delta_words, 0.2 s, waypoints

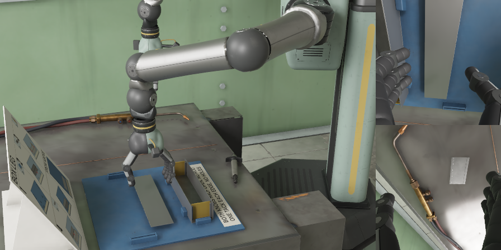R -128 677 1827, 0 100 0, -11 0 -99, 126, tips 0 -75 145, 23 74 147, 0 74 147, -23 74 147. L -112 784 1347, 4 100 0, -96 4 -28, 79, tips 0 49 145, 23 -48 147, 0 -48 147, -23 -48 147. Base. Camera 1330, 0 42 91, 100 1 0

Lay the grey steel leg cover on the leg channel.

R right 0 tipaway 0 L right 0 tipaway 0 open 1t500500500i500501500m500500500r500500500 B499500500
